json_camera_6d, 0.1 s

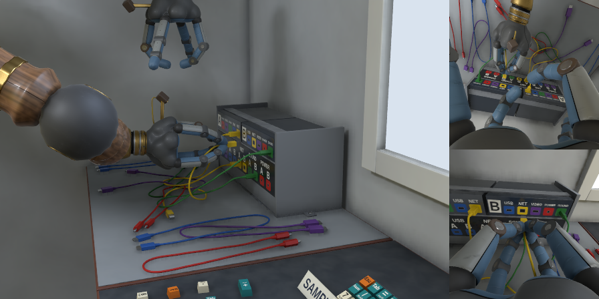R -12 -13 1161, 97 1 26, 14 81 -58, 1, tips 0 -9 177, 10 1 179, 1 12 178, -12 -2 179. L -119 -197 1142, 2 97 23, -98 -3 21, 22, tips 0 21 163, 146 0 158, 0 -21 162, -146 0 157. Base. Camera 1209, -3 -97 -23
{"right": {"position": [-0.012, -0.013, 1.161], "rotation": [0.214, -0.593, -0.776, 0.143, 0.805, -0.576], "gripper": 0.001, "thumb": [0.000, -0.009, 0.177], "index": [0.010, 0.001, 0.179], "middle": [0.001, 0.012, 0.178], "ring": [-0.012, -0.002, 0.179]}, "left": {"position": [-0.119, -0.197, 1.142], "rotation": [-0.213, 0.229, -0.950, -0.977, -0.027, 0.213], "gripper": 0.022, "thumb": [0.000, 0.021, 0.163], "index": [0.146, 0.000, 0.158], "middle": [0.000, -0.021, 0.162], "ring": [-0.146, 0.000, 0.157]}, "base": [0.000, 0.000, 0.000]}

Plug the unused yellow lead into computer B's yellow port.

{"right": {"position": [-0.008, -0.013, 1.162], "rotation": [0.215, -0.593, -0.776, 0.143, 0.805, -0.576], "gripper": 0.000, "thumb": [0.000, -0.003, 0.174], "index": [-0.002, 0.000, 0.172], "middle": [0.000, 0.002, 0.172], "ring": [0.000, 0.000, 0.172]}, "left": {"position": [-0.119, -0.197, 1.142], "rotation": [-0.213, 0.229, -0.950, -0.977, -0.028, 0.213], "gripper": 0.022, "thumb": [0.000, 0.021, 0.163], "index": [0.146, 0.000, 0.158], "middle": [0.000, -0.021, 0.162], "ring": [-0.147, 0.000, 0.157]}, "base": [0.000, 0.000, 0.000]}
